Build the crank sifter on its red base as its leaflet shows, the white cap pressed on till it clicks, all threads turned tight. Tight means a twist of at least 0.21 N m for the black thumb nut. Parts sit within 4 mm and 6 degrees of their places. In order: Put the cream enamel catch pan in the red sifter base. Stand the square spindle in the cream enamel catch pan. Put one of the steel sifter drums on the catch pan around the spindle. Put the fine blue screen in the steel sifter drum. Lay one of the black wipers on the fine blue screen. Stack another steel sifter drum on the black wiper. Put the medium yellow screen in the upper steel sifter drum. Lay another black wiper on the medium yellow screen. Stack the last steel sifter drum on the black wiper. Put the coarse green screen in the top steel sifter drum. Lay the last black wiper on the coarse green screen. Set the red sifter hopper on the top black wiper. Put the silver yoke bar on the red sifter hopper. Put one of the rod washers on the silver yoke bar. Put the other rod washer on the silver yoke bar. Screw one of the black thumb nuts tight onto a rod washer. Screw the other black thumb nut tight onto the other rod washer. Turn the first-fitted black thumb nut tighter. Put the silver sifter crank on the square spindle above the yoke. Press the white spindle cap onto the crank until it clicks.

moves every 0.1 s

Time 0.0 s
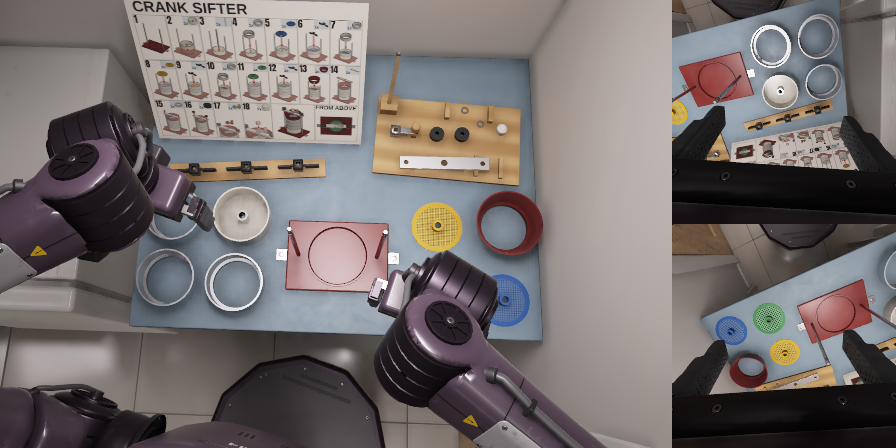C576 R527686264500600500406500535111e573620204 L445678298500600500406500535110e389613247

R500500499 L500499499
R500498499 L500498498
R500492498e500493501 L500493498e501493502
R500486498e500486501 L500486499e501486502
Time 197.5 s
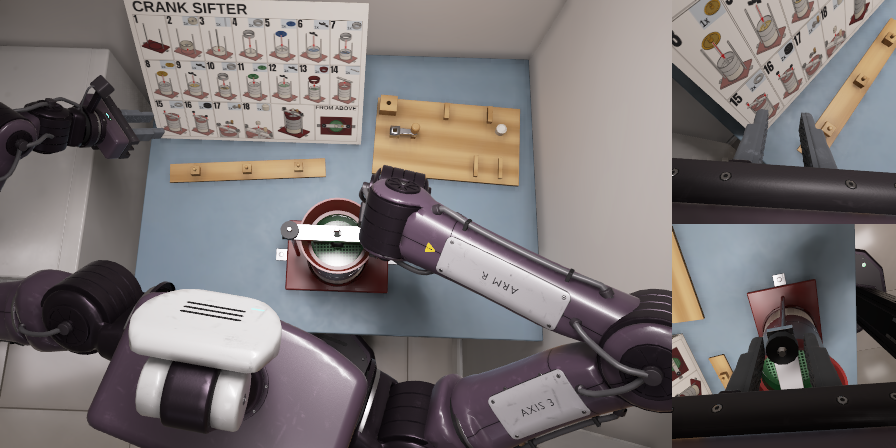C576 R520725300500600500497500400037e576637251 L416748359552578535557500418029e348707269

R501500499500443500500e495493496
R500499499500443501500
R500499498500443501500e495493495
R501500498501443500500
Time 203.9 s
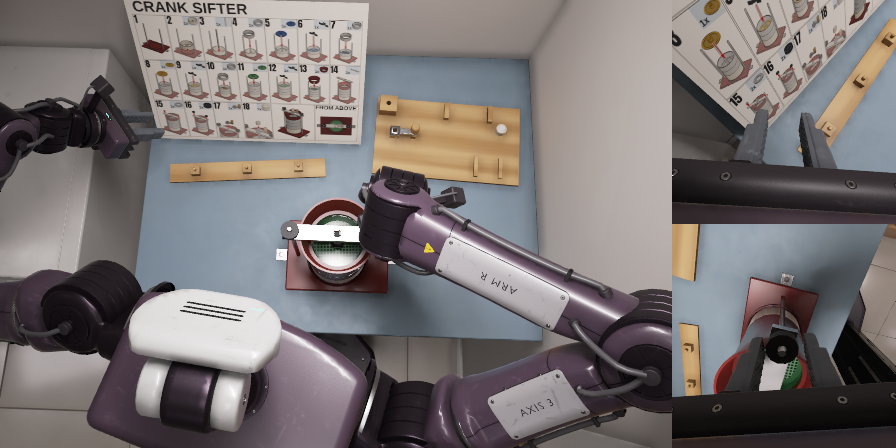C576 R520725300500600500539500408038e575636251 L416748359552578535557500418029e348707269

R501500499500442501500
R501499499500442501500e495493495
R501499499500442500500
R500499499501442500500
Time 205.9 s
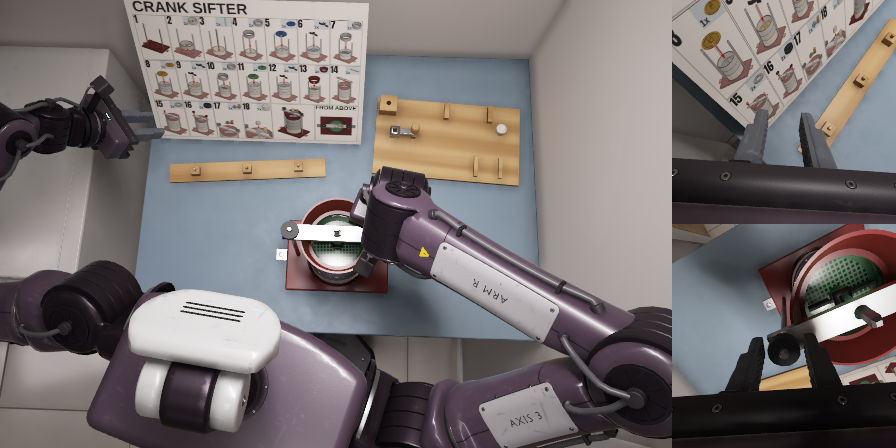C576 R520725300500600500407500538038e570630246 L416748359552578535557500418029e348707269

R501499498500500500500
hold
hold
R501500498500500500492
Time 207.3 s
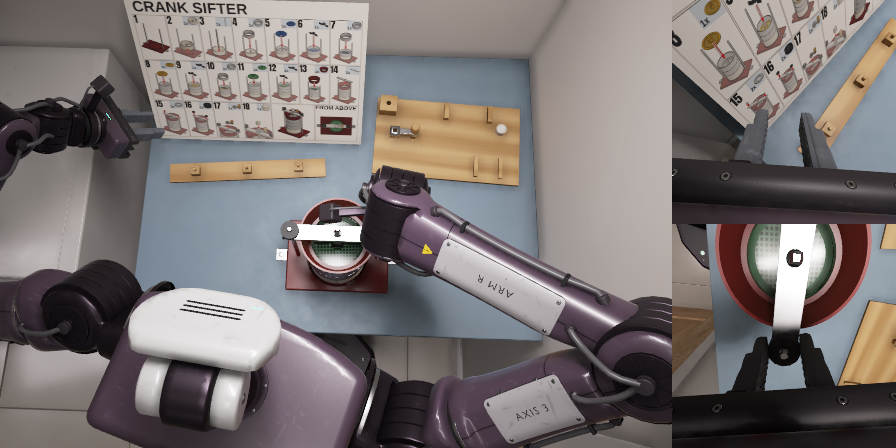C576 R520725300500600500496500600029e573633248 L416748359552578535557500418029e348707269

R502500497500558500500
R502500497500558500500e503506506
R502500497500558500500
R501500496500559500500
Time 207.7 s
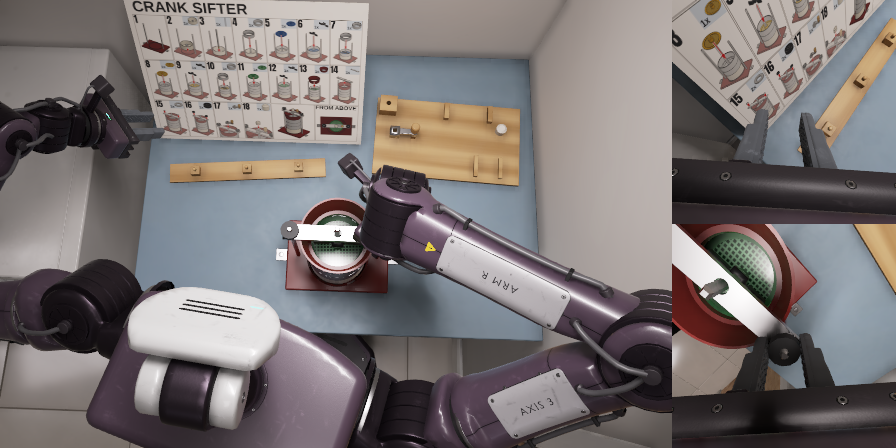C576 R520725300499600501567500574029e576636250 L416748359552578535557499418029e348707269

R501500496499559500500e502505506
R501500496499558500500e501504505
R501500496499558500500e502505506
R501500496499558500500e503506507
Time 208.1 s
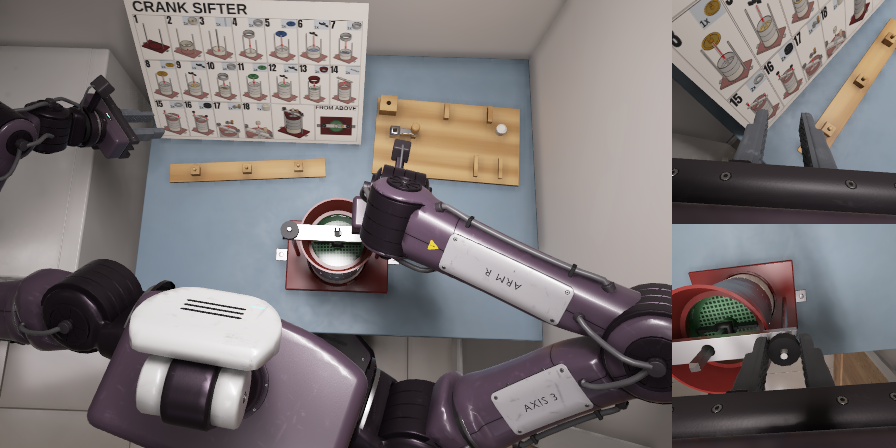C576 R520725300500600501600500494029e577639252 L416748359552578535557500418029e348707269

R500500496499558500500e502506506
R500500496499559500500e498499501
R500500497500558500500e497497500
R501500498500558499500
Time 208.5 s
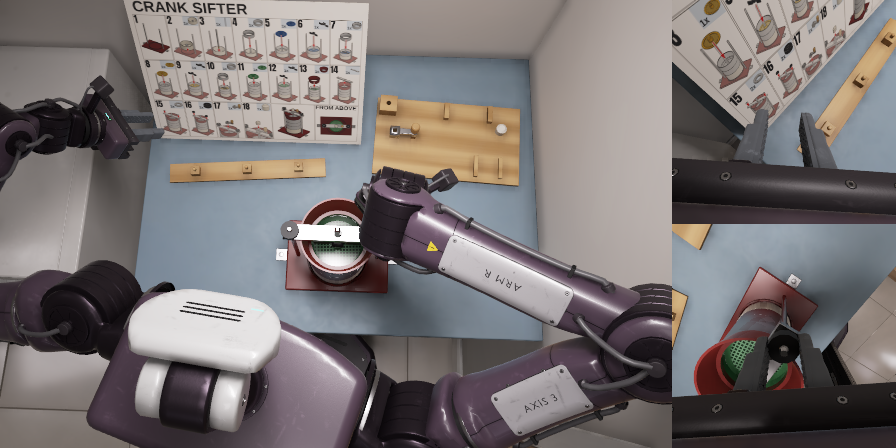C576 R520726300500600501549501413028e577639252 L416748359552578535557500418029e348707269

R501500498499558500500e502504505
R502500497499558500500e497497499
R502500497500558500492e497497499
R502500497500558499500
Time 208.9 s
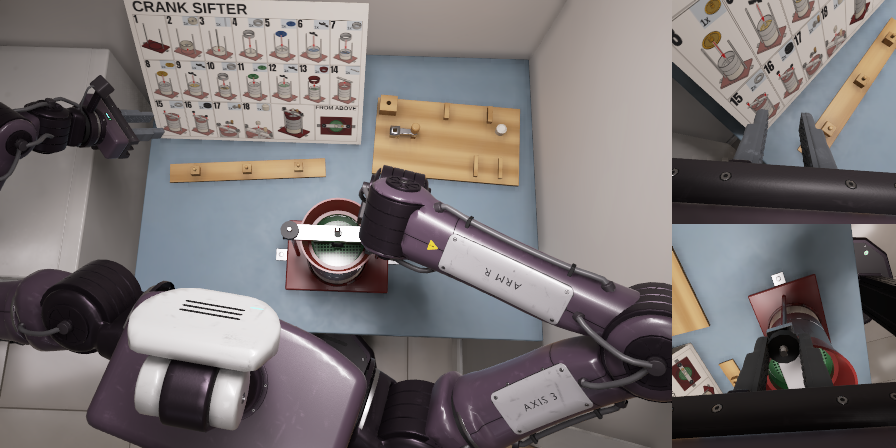C576 R520726300500600501474500403028e578639252 L416749359552578535557499418029e348707269

R502500497499559500500e501504505
R501500496500559500500e497496499
R501500496500559500500e497496499
R501500496499555500500e500501502
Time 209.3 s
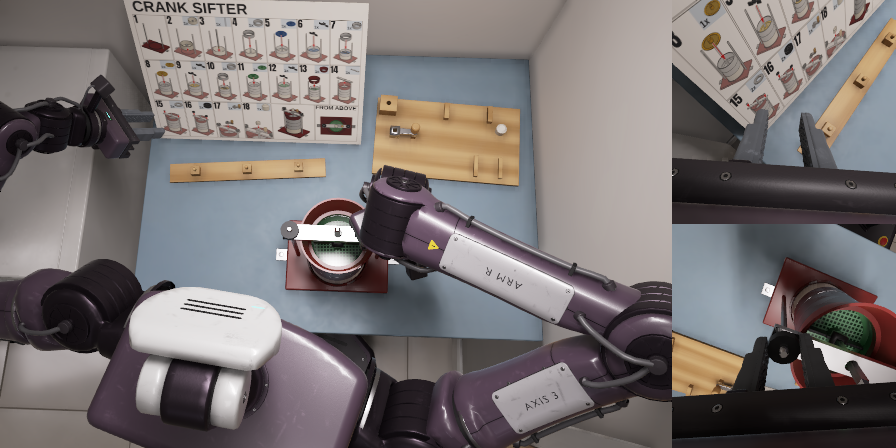C576 R520726300499600500405500469030e578639253 L416748359552578535557500418029e348707269

R501500496499544500500e501503504
R500500498500530500492
R500500500500515500492
R500500500500505500500
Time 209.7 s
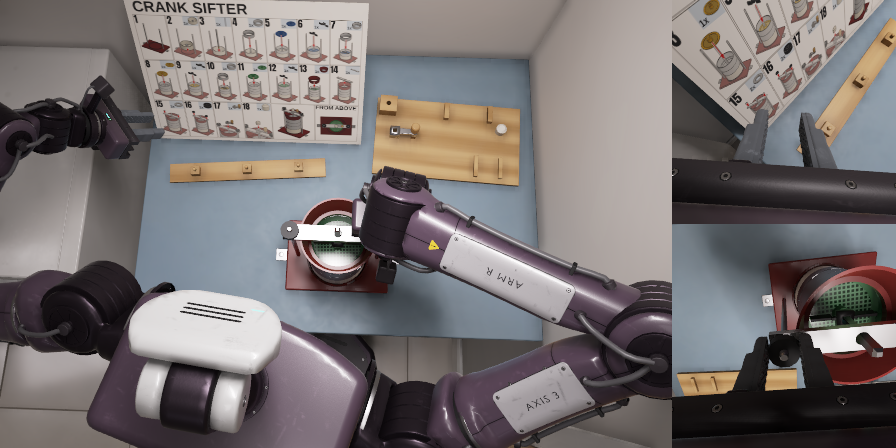C576 R520726299500600500400500506029e578640254 L416748359552578535557500418029e348707269

hold
R501500499501500500492
hold
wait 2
R500500500500499500510
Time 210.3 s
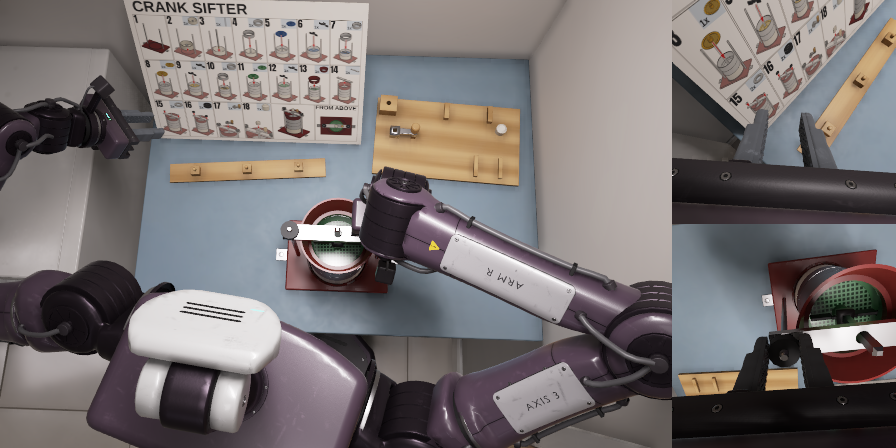C576 R520726299500600500400500507028e578641253 L416748359552578535557500418029e348707269

R500500500500499500509
hold
hold
hold
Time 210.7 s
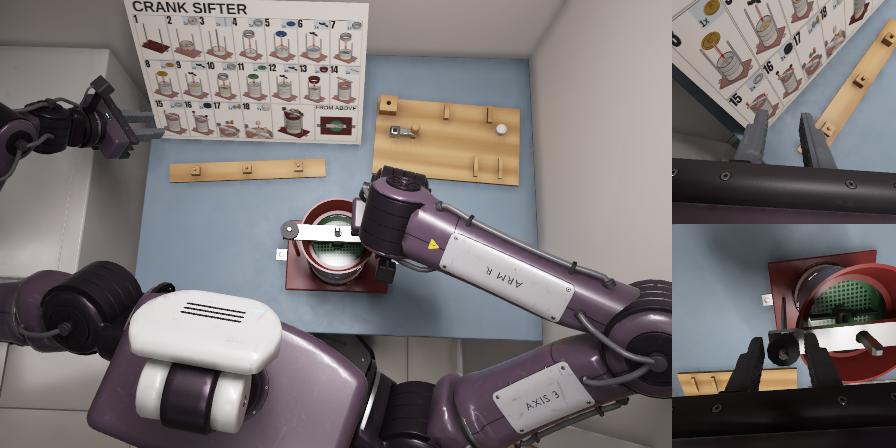C576 R520726300500600500400500506038e578640254 L416748359552578535557500418029e348707269

hold
R501495497
R501488497
R501483498500498500500
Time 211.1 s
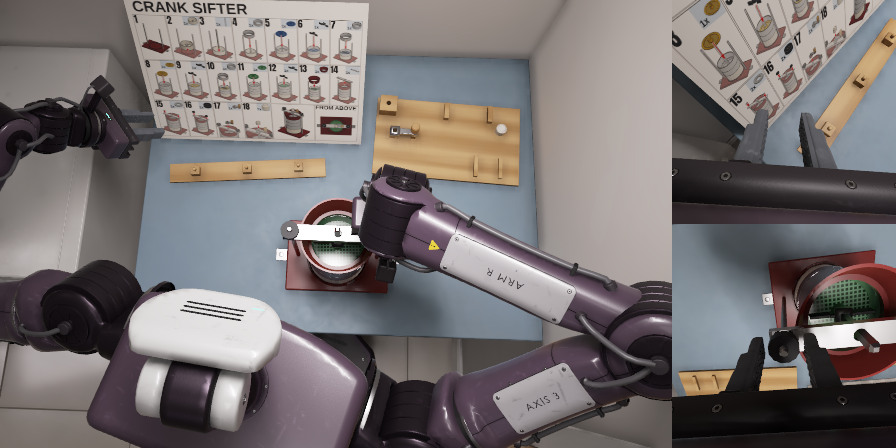C576 R520723300500600500400500506037e578640253 L416748359552578535557500418029e348707269

R500481499500493500500e494490491
R500483499500483500500e489484486
R499486499500472500500e489485488
R498488499500464500500e492489493
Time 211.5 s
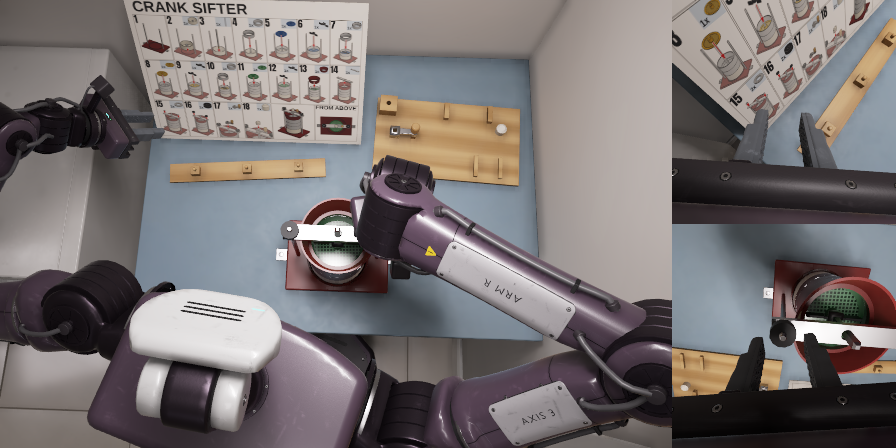C576 R520716300500600500402500480037e575634247 L416748359552578535557500418029e348707269

R497489499500460500500e493491495
R496490499500459500500e493492496
R496491499500459500500e495495499
R496492499500458500500
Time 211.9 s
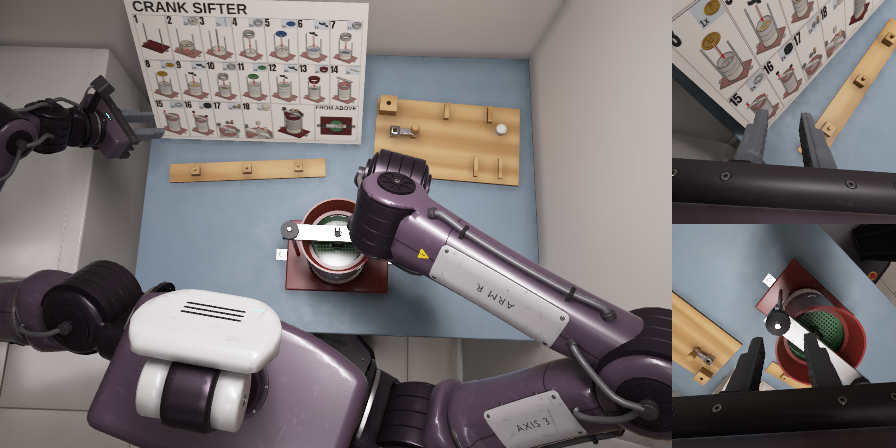C576 R518712300500600500432500426037e572631246 L416748359552578535557500418029e348707269

R495492499500458500500
R494492499500459500500
R494493499500459500500e491492495
R494494499500458501500e491492495
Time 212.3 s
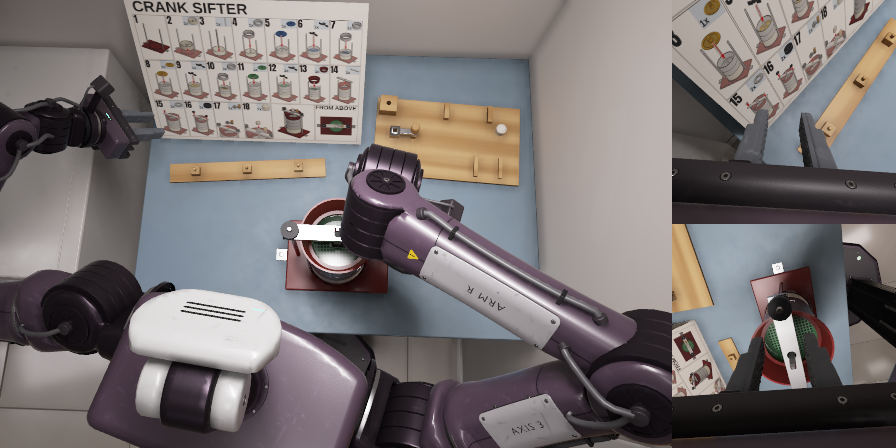C576 R516709300500600500482500402037e568628244 L416748359552578535557500418029e348707269

R494494498500459501500e494495500
R494495499500459500503
R493495499501458500500e496500506
R492495499501459500500e497500506
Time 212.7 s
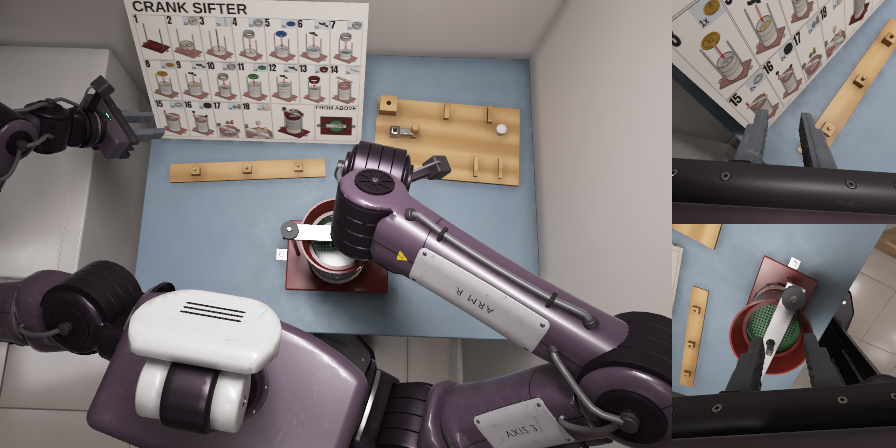C576 R512706300500600500552500415038e566627245 L416748359552578535557500418029e348707269

R493496499500459500500e493496502
R492496499500458500500e494498504
R492496499500459501500e496500506
R492497499500459501500
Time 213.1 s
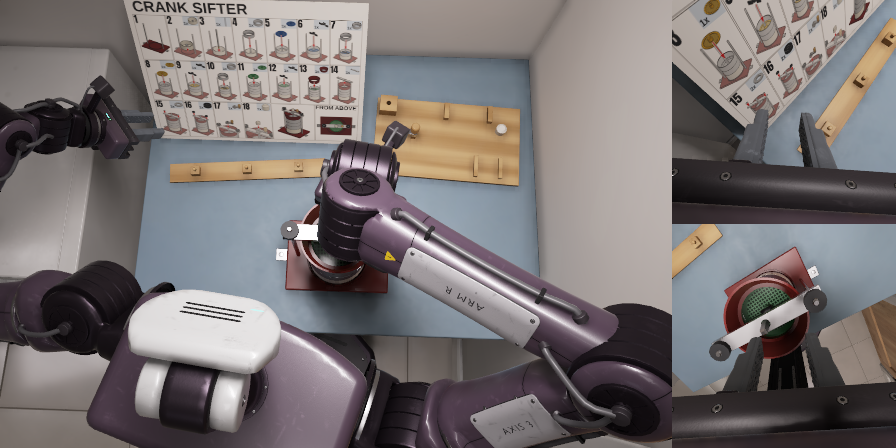C576 R509705300500600500590500456040e564626246 L416748359552578535557500418029e348707269

R491497499500458500500e493497504
R491498499500459500500e494499508
R490499499500459500500
R490499499500459500500
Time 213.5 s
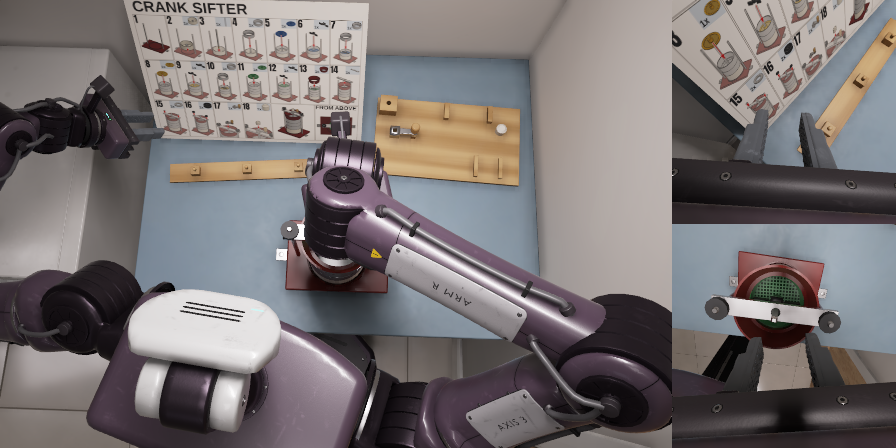C576 R504704301500600500597500526040e561625248 L416748359552578535557500418029e348707269

R490499499500459501500e494500507
R489500499500458501500e495500508
R489501499500458500500
R488501499500459500500
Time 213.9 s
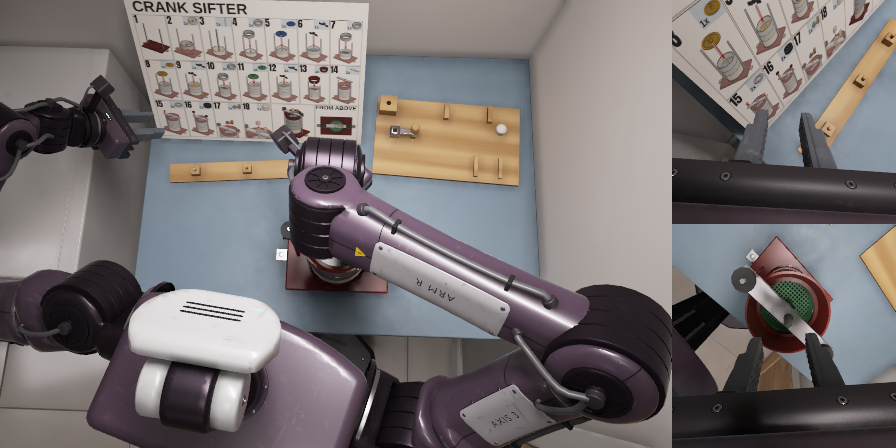C576 R499704301500600500562500579040e557623250 L416748359552578535557500418029e348707269

R486502498500459501500e491498505
R486504498500459501500e493501510
R486506499501459500500
R485509500501459500500
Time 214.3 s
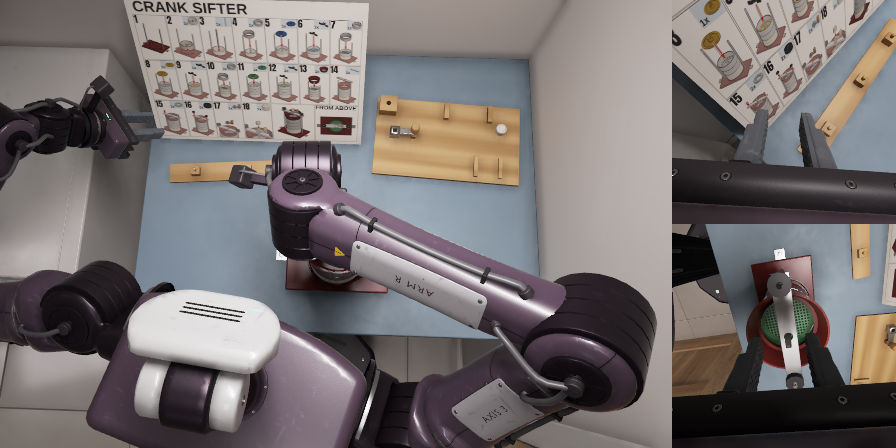C576 R493705301500600500510500599040e553622252 L416748359552578535557500418029e348707269

R483511499500459500500
R482516499500459501500
R483522499500461501500
R487526498500468500500
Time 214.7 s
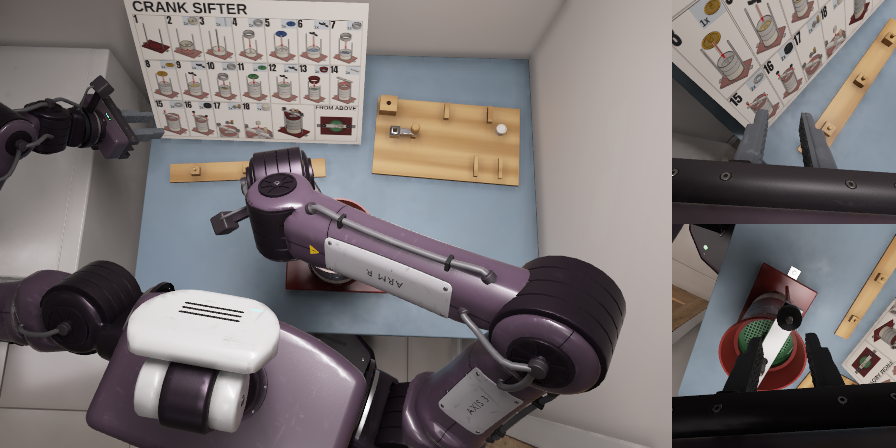C576 R484713302500600500443500582040e547622257 L416748359552578535557500418029e348707269

R493526498500480500500
R498523498500490501500
R500519498
R501513499500500500460
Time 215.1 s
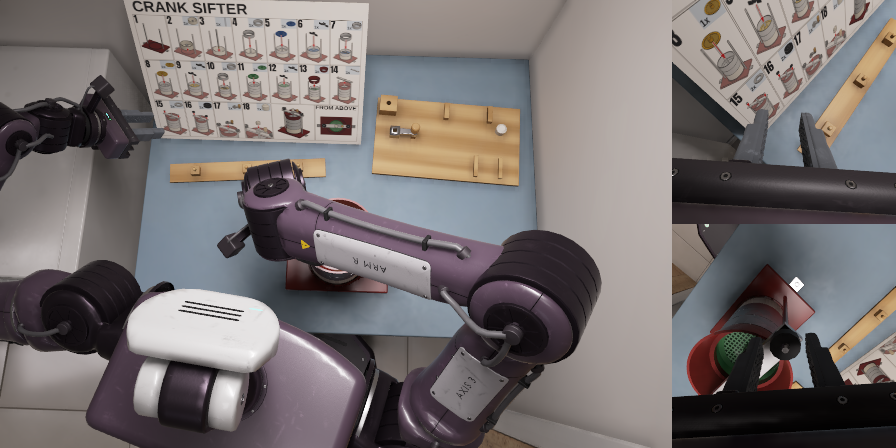C576 R482724301500600500428500569040e544624262 L416748359552578535557500418029e348707269

hold
hold
hold
hold
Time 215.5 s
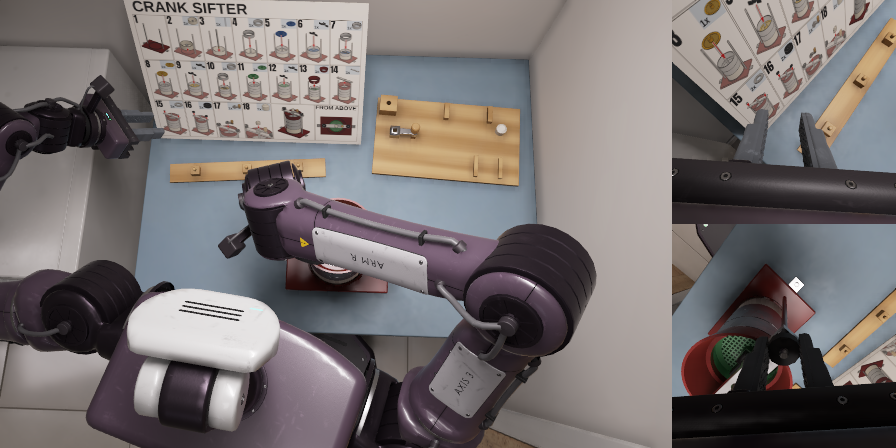C576 R482725302500600500428500569028e543624263 L416748359552578535557500418029e348707269

hold
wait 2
R501499498500523500500e501502503
R501499498501546500500
R501499498501554500500
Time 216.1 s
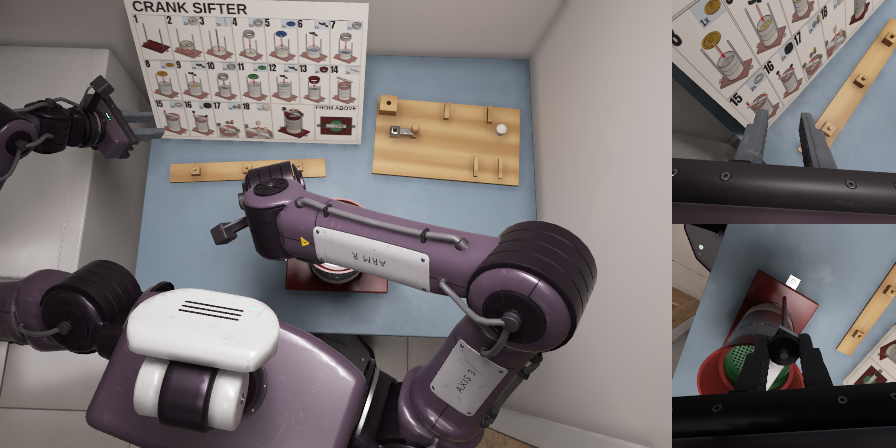C576 R482725302500600500455500590027e545625265 L416749359552578535557499418029e348707269

R501499498500555500500
R501499497500555500500
R501499497500555500500e504509511
R501499497500555500500
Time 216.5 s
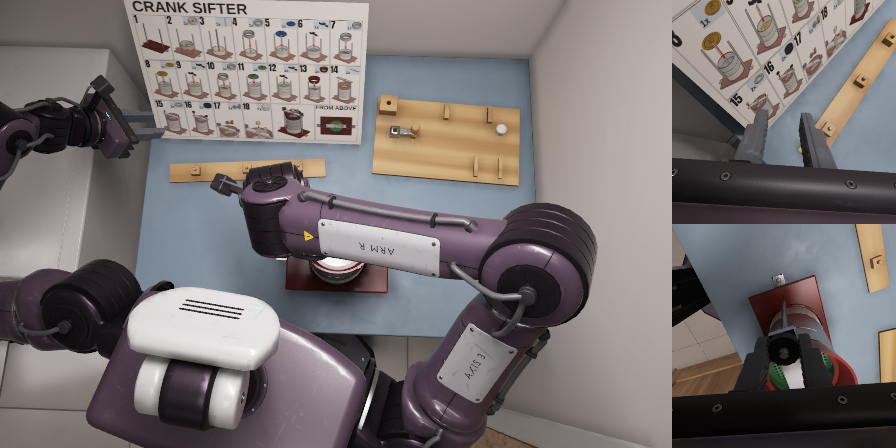C576 R482726302500600500537500593027e548630270 L416748359552578535557500418029e348707269

R501499497500555500500
R501499497500556500500
R501499497500556500500e502509509
R501499497500556500500
